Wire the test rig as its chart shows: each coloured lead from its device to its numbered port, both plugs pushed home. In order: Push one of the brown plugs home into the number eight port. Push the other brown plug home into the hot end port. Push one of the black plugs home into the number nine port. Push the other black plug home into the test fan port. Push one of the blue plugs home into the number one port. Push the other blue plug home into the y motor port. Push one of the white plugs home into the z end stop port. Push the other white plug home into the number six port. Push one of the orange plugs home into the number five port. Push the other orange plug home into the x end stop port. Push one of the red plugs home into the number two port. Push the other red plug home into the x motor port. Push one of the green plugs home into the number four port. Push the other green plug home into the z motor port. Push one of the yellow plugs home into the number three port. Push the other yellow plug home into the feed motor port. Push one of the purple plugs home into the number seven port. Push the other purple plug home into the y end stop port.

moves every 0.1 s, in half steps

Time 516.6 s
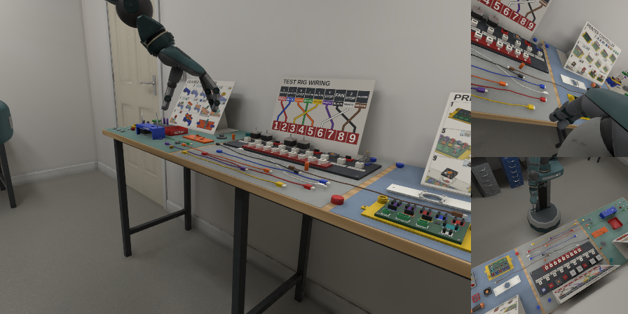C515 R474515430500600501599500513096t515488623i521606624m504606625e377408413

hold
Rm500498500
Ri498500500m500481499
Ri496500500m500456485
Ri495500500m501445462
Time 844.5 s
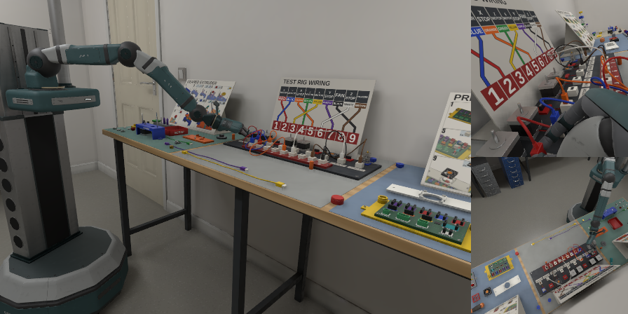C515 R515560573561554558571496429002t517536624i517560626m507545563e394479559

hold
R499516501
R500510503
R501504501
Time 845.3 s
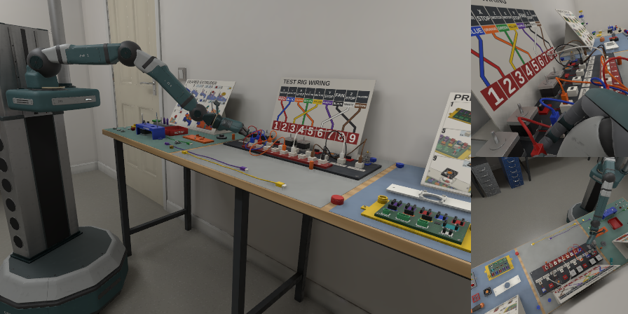C515 R515560573560555558571497429002t516535624i517560626m507545563e394478559

R500502503t500514496i501485495
R500500503t501500500i500499500
Rt500498500i500502500
Rt501496500i501504500
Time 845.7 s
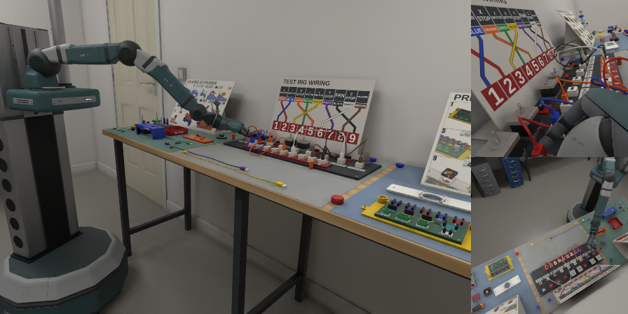C515 R515560573560555558571497430005t516533625i516563626m507545563e394478559

Rt500493499i500505499m500500502
R499496499t499494500i499505499m500501504
R484478485500502500500i499502499m500500506
R471456472500504500500t499499500i499500500m500500506
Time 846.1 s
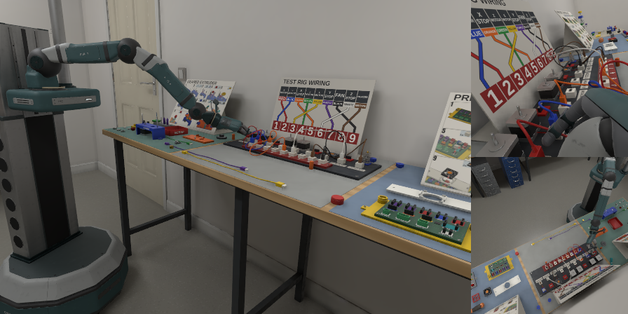C515 R513557571561555557570497429014t516527624i516567625m507545568e394475558

R467432470500504500500
R473420476500504500500
R479426484m499500502
R486442488
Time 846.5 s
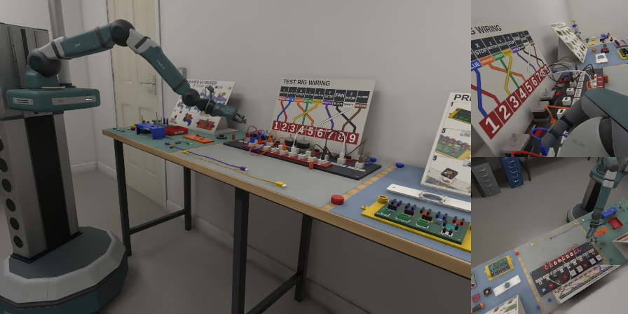C515 R508543566562555556569497427013t515528624i515566626m506545571e390459556

R492468494m500500502
hold
Rm500499501
Rm500499501
hold
Rm500500501
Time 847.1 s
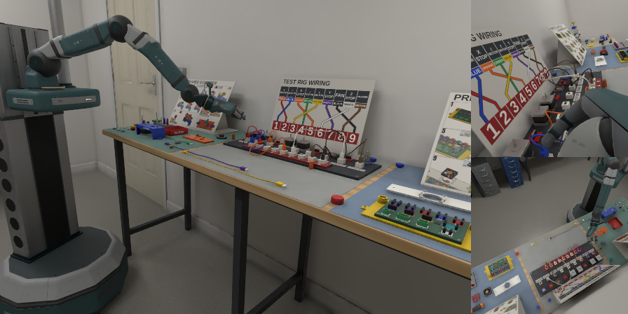C515 R507540566562555556568497427012t515528624i515566625m506544574e388456556

Rm500500501 B502500496
B508500485
R501500499 B517500468
R503502494 B526499451
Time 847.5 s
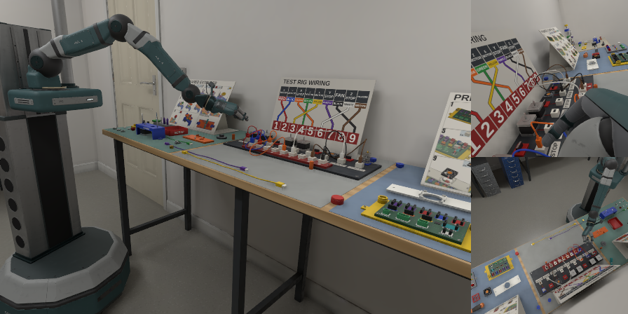C515 R511540553565555552564496424012t515528624i515566625m506544574e391456551

R503502494 B532498437
R502500496500500500500 B537498429
B538497427
R500500500 B538497427
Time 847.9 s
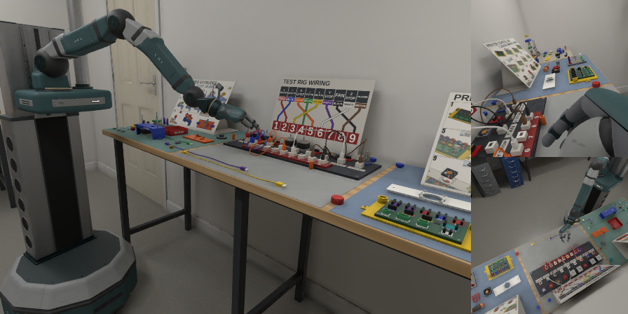C515 R519540502574556538548496412012t515528624i515566625m506544574e400456527

B535498433
B530498446
B522499458
R499498501 B513499473
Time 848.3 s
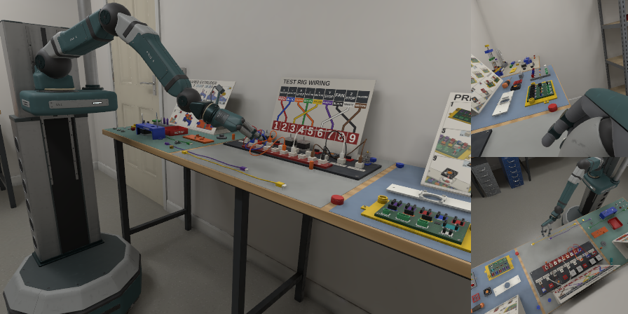C515 R518540465579555527534497406012t515528624i515566625m506544574e404456505

R498498504
hold
R500498503
hold
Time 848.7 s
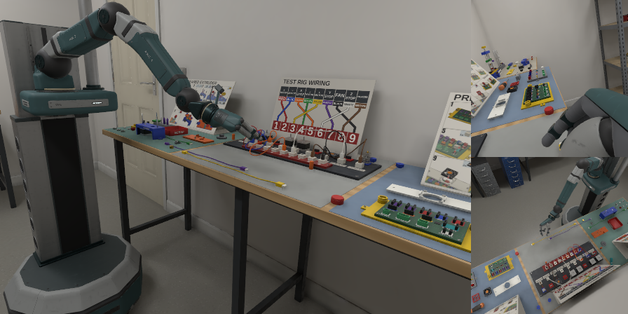C515 R518540464579555526534497406012t515528624i515566625m506544574e404456503

hold
hold
R489498515493494504500
R480496532486490508500
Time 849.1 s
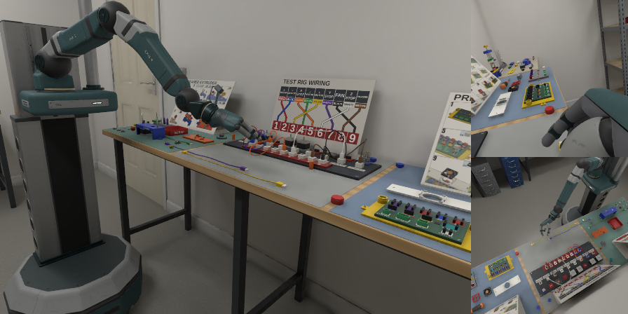C515 R517540466577558526536494407012t515528624i515566625m506544574e404455503

R471494546480484513500
R470494553475480515500
R467494558474478516500
R465496559474478516500
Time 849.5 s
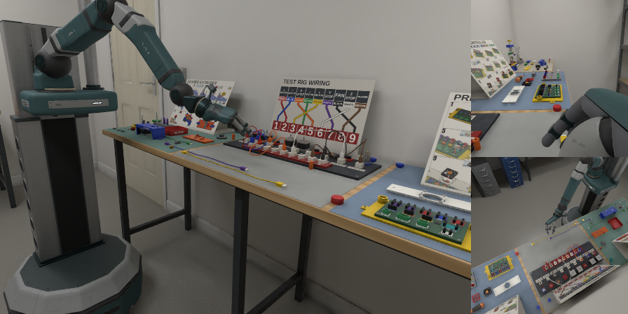C515 R509539476568569525549483415012t515528624i515566625m506544574e402447507

R464494561474476516500
R465494562472476517500
R468494562473476514500
R466496561473476514500
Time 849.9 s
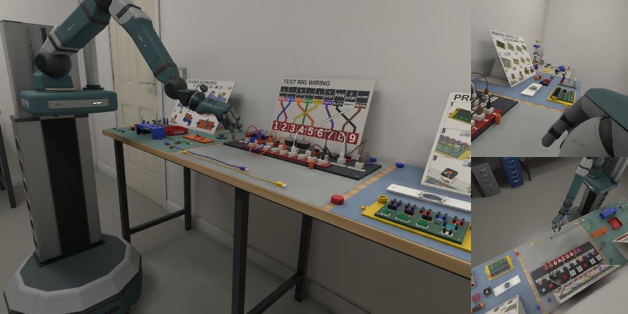C515 R501538488556580520565473429012t515528624i515566625m506544574e398439512

R465496562473474514500
R466494561474474513500
R466496561474474513500
R466496561474474513500
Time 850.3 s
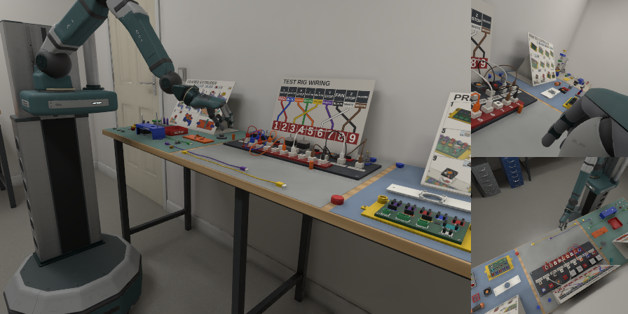C515 R493538500545588513579467448012t515528624i515566625m506544574e394433517

R468496560475474512500
R467496558474474510500
R467496558474472510500
R467496558474472510500
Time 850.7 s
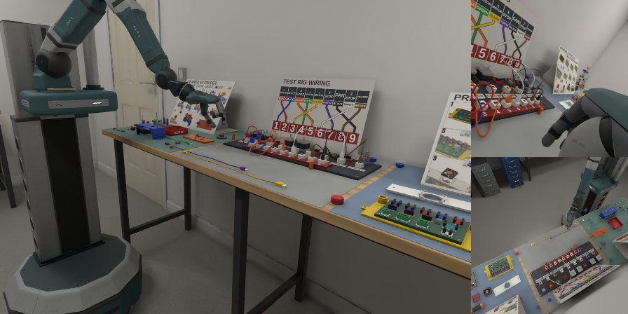C515 R486537511538593503589465470012t515528624i515566625m506544574e390428522

R468496560474472510500
R467498558476472509500
R467498558476472509500
R467498558476472509500
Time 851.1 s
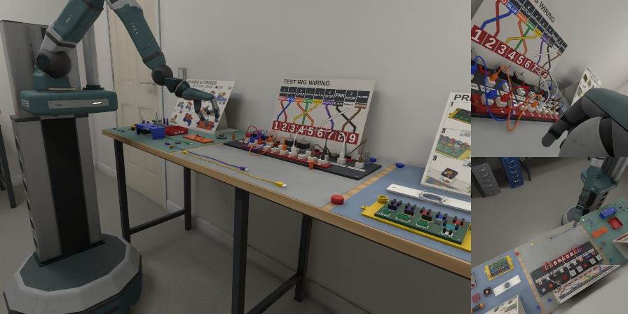C515 R479537521532594493594467495012t515528624i515566625m506544574e386423527

R467496558476472509500
R468496557476470506500
R467498555476470506500
R467498555476470506500
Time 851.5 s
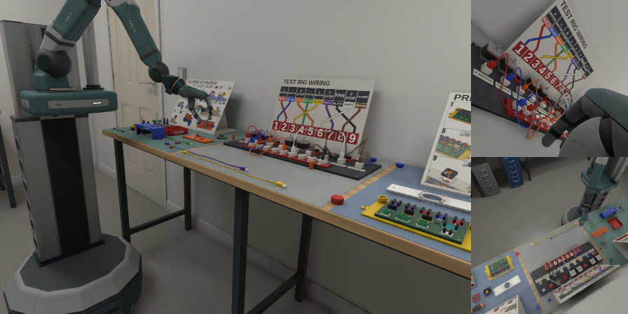C515 R472536532531594483594473520012t515528624i515566625m506544574e382420532

R467498555477470505500
R465498554476470503500
R465500554476470503500
R467502552476470503500
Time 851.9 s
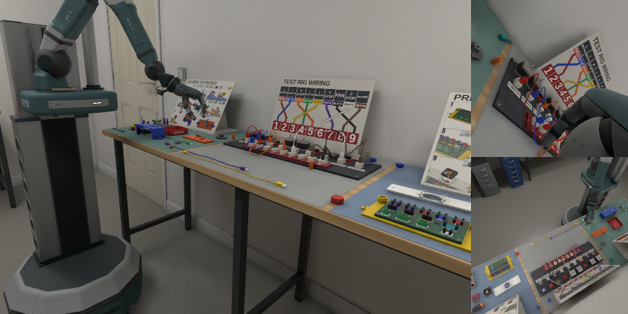C515 R464536542534590474588480544012t515528624i515566625m506544574e378417536

R467510552479470503500
R467520552477470502500
R467532552477468502500
R468544551477468502500
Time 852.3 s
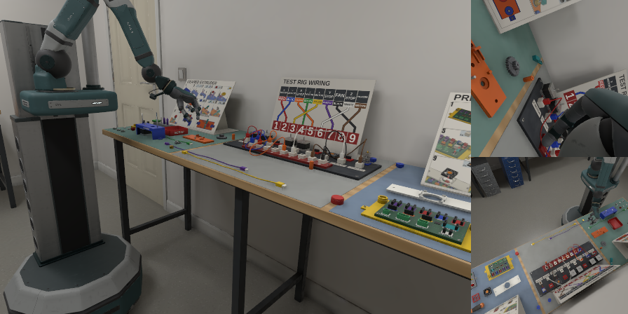C515 R458541552539586467575490565012t515528624i515566625m506544574e378417540

R468558548479470501500
R471566546483472499500
R476560536486478499500
R482546528490484501500
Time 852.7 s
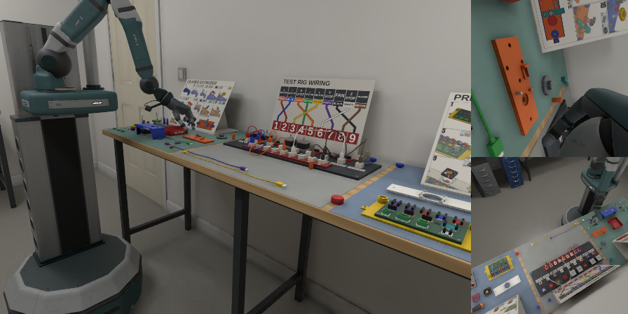C515 R453553559546581464563499578012t515528624i515566625m506544574e385423546

R489526515494490500500
hold
hold
hold
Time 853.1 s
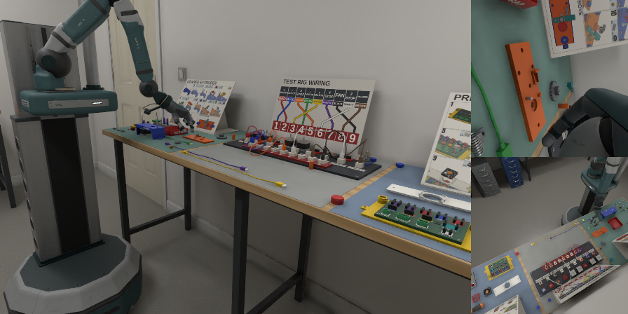C515 R452555561547581464560500580012t515528624i515566625m506544574e387426548

R496528498t500499500i500501500
R496554496
R496564496500502500500
R497552497
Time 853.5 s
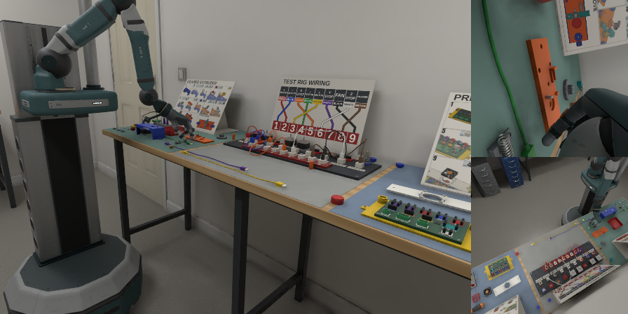C515 R451565560547581464561500579014t515527624i515567626m506544574e394432549

R497532500
R500512500500500500500
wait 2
Rt501504500i500495500
hold
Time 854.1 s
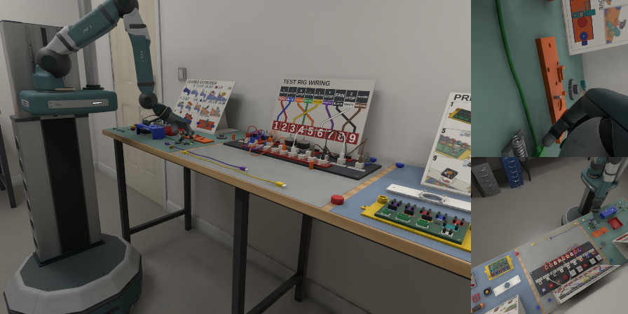C515 R451567560547581464561499579012t514528624i515566626m506544574e396435550

hold
Rt501504500i501493500
Rt501504500
Ri501492499
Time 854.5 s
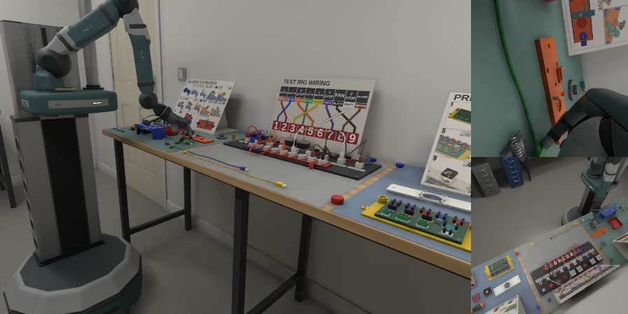C515 R451567560547581465561499579007t515532624i515564627m506544574e396435550

Rt500504500i501490499
hold
Rt500499500
Rt501505498i502489496m500500499
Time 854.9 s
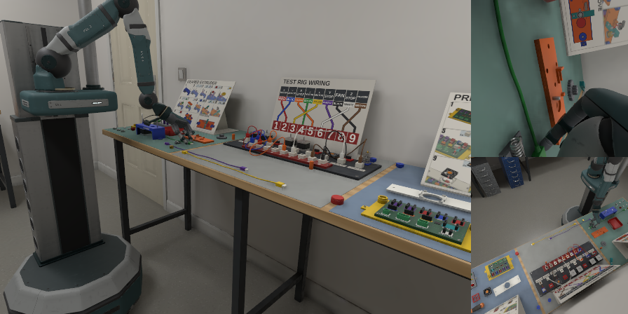C515 R451566561548581465561499579005t515532624i515561627m506544574e396435550

Rt501512496i503483494m500500497
Rt502518494i504479492
R499490496m500500497
R499464496t502516495m500500497
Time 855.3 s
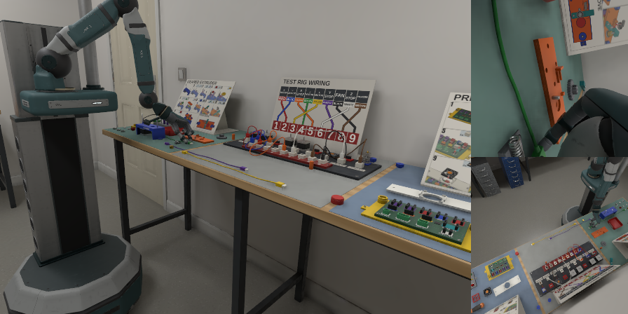C515 R451565560547581464561500579003t515534624i517559626m506544571e396435550

R500444497t502513496i502483494m500500497
R499440499t501508498i500488496m500500497
R499454499t501507498i500490497m500500497
Ri501491497m500500497
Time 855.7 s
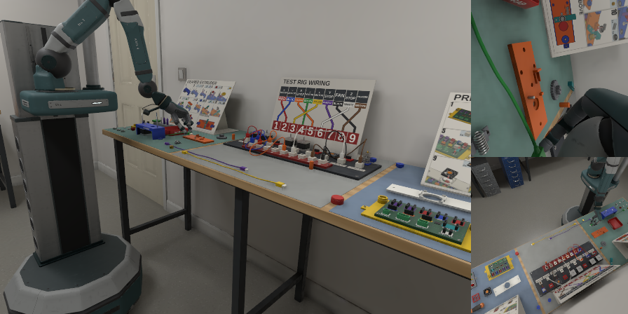C515 R451555560547581464561500579004t515533624i516559626m506544567e388426548

Rt502509497m500500497
Rm500500497
hold
hold
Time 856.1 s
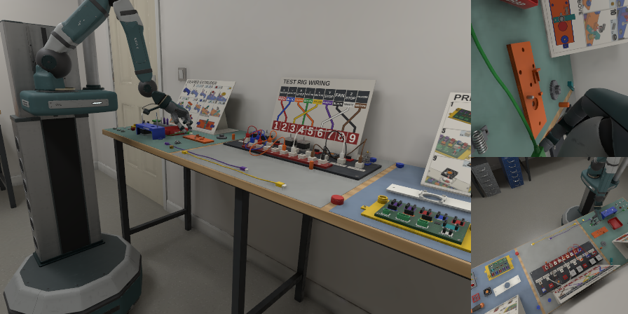C515 R451555560547581464561500579004t515533624i516559626m507544564e387425548

R518484484500504500500
R538468468500510500500
R551456452500514500500
R559452446500514500500t501509498m500501499
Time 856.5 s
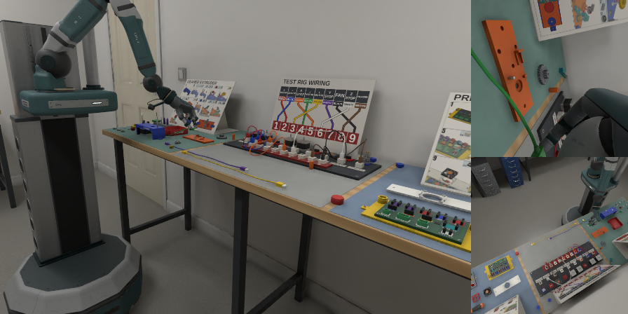C515 R459548553544581461566500575004t516533624i516559626m507544564e385423544

R560452442500514500500t501510498i502490497
R562450440500514500500t501512497i502488496
R560452439500514500500t501514496i502487496
R563454439499514499500t502515495i502485495
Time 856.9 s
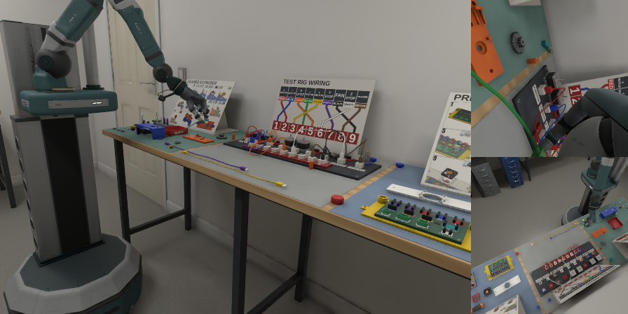C515 R471539542540581457573500568004t515533624i516559626m507545563e383420538

R562456437499512499500t502517494i503483494
R562456437499512499500t502518494i503482493
R562458437500512500500
R562460434500512500500
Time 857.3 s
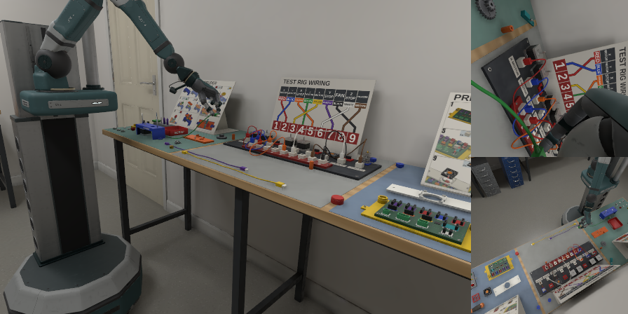C515 R484530529536581454579500561003t515534624i516559626m507545563e384421534

R562462434500512500500t502517494
R562462434500512500500
R562460434499510499500
R563460436499510499500
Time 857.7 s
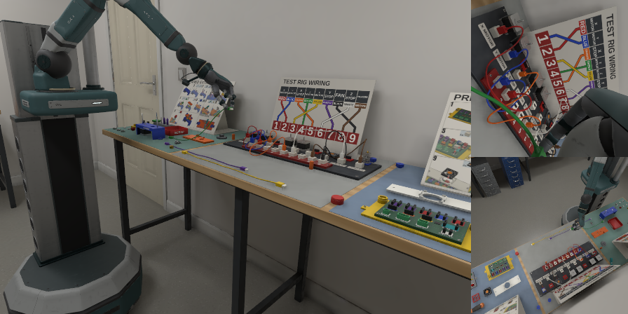C515 R497522516532581451583500555003t515534624i516559626m507545563e387424530

R562460437499510499500
R561462436501510499500
R561460436499510499500
R559464437501510499500
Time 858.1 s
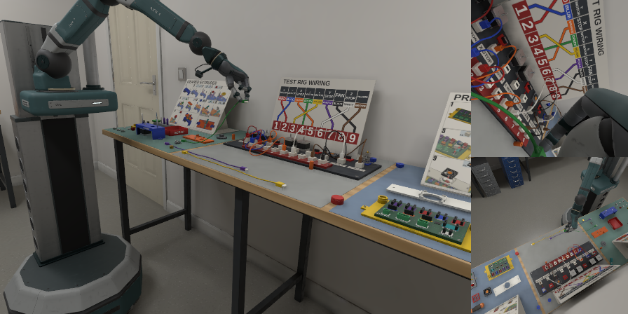C515 R510514504529581449587500549003t515534624i516559626m507545563e392429525

R557472447507514496500
R551484461516520494500
R538498482522522491500t502514495i502485494
R524510500526524490500t502509497i502490497m500500499
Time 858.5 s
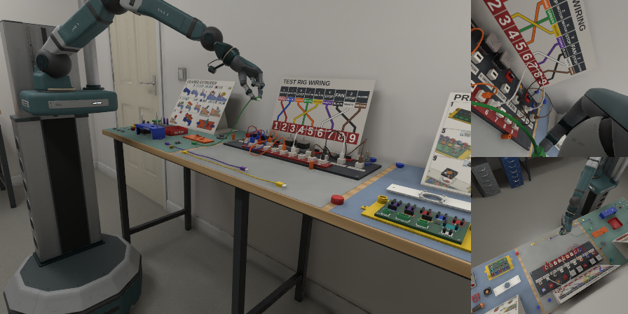C515 R520512498526586456593491536004t515533624i516558626m507545563e398436522

R515514508529524487500i501492498
R512518510530524488500
R512518510530524488500
R512520510530524488500t501508498m500500501
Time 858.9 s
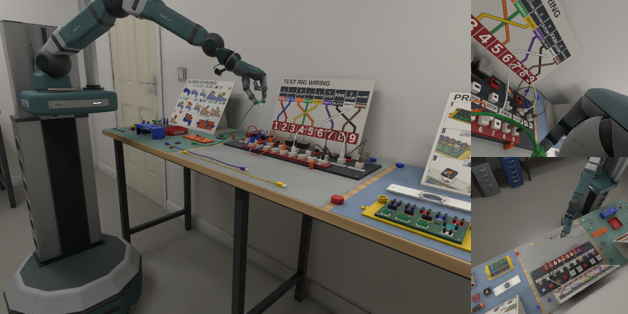C515 R522516500526592470596478516004t516533624i515560627m507545562e400439521

R514520509530522488500
R512520510529522490500
R512518510530522488500
R512520510532522490500
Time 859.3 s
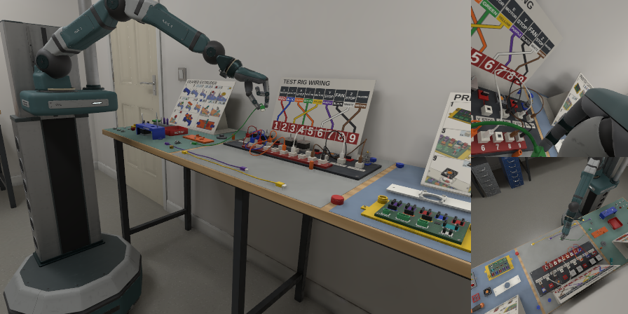C515 R525520503529595486595470495004t516533624i515559626m507545563e402442521

R514520509532522490500
R514520509532522490500
R512520510532522490500
R512520510532522487500
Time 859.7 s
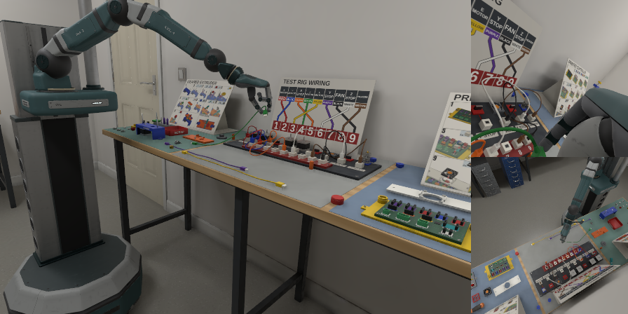C515 R528524506534594503591468473004t516533624i515559626m507545563e404445521

R512520510530520488500
R511522509532520490500
R511520509533520489500
R510522510533520489500
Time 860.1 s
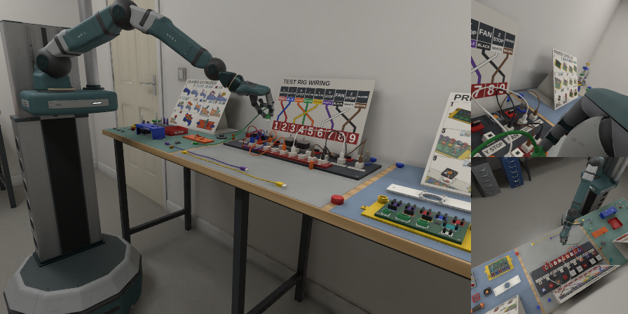C515 R531528508543588518583469453004t516533624i515559626m507545563e406449521

R511522512532520490500
R512522510532520490500
R511526509533520489500
R511530509534520490500
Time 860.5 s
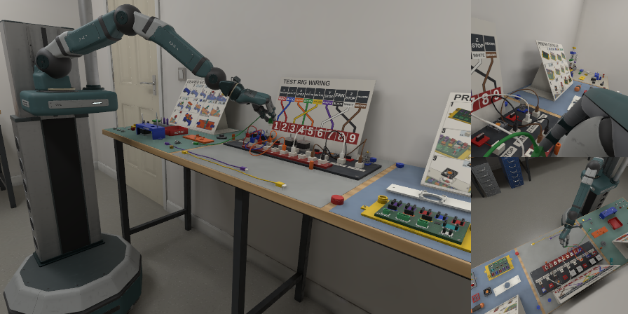C515 R533533511552579532573477436004t516533624i515559626m507545563e409453522

R511536509534518490500
R512540510533518489500
R510548510532516490500
R508548509527514491500
